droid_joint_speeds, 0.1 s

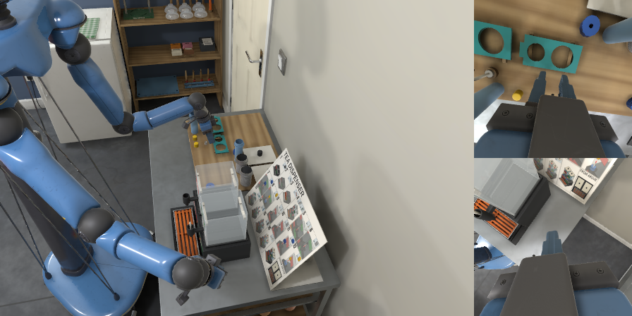R joints 23 45 60 35 -101 -80, 684 -333 200, 24 52 -82, 91 -42 0, 0. L joints 22 11 97 1 -94 -2, 518 394 71, 23 8 -97, 35 -94 0, 28. Torso joints 710. Base. Camera 785 -861 1194, -8 71 -70, 99 14 3

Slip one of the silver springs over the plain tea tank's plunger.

[0.00, 0.01, -0.02, 0.00, 0.01, -0.01, 1.00, 0.22, -0.10, -0.08, 0.04, 0.14, -0.23, 0.70, 0.000, 0.000, 0.000, 0.00]
